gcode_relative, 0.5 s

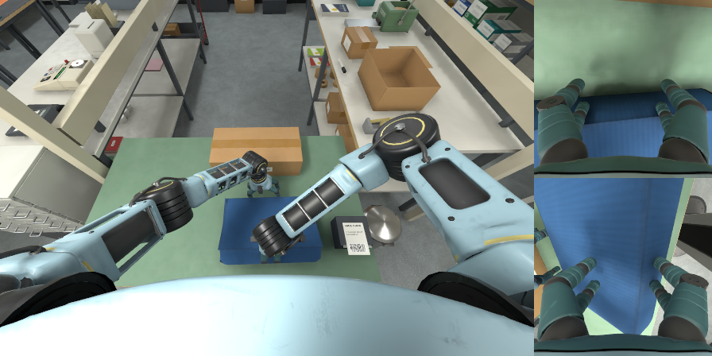R 256 -9 159, 16 1 -99, -99 -2 -16, 73, tips 18 -43 131, 19 47 131, -19 47 131, -19 -43 131. L 476 10 55, 0 -14 -99, 2 -99 14, 100, tips 19 58 131, 19 -58 131, -19 -59 131, -19 58 131. Base. Head 0 60. Camera 119 0 803, 50 0 -87, 0 -100 0

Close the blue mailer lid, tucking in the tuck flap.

T1 G91 G1 X2.3 Y0.0 Z-8.8 A0.0 B-2.0 C0.0 S57.4
T1 M100 (index) 0.0 -3.1 -0.3
T1 M100 (middle) 0.0 -3.9 0.4
T2 G91 G1 X0.0 Y0.0 Z0.0 A0.0 B0.0 C0.0 S99.7
T2 M100 (ring) 0.0 1.1 -1.1
